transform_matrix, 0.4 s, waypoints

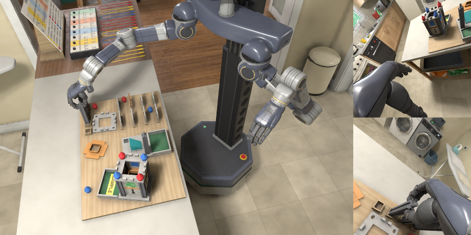R 676 -313 161, 0 0 -100, 86 -50 0, 17, tips 15 31 124, 23 63 125, 7 62 125, -10 41 58, -21 41 53. L 275 411 279, 0 0 -100, -100 0 0, 96, tips 15 12 123, 21 -106 124, 4 -106 125, -13 -107 122, -28 -104 102. Base. Camera 970 745 1219, -41 -49 -77, -74 67 -3
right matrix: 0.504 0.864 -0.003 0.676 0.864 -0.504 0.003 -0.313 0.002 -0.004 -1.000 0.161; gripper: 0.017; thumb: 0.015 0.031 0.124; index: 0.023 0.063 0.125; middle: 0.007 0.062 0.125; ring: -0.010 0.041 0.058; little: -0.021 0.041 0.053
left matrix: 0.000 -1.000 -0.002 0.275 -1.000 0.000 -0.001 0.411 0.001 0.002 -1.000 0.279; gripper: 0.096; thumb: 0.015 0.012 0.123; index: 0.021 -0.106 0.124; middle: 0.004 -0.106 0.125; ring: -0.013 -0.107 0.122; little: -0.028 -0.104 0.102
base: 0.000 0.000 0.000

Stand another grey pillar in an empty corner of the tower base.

right matrix: 0.505 0.863 0.001 0.674 0.863 -0.505 -0.010 -0.291 -0.008 0.005 -1.000 0.210; gripper: 0.002; thumb: 0.016 0.043 0.120; index: 0.023 0.058 0.124; middle: 0.006 0.055 0.122; ring: -0.011 0.042 0.056; little: -0.021 0.042 0.051
